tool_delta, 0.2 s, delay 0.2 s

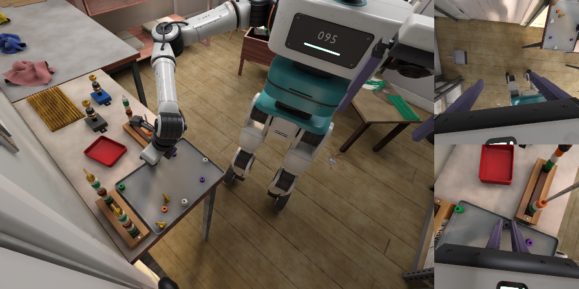R -172 646 411, -33 93 19, 49 0 87, 21. L 338 274 294, 0 100 0, -87 0 49, 128. Base. Camera 667, 6 79 61, 100 -8 0

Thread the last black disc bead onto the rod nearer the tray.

R503503474500500500496 L500500500
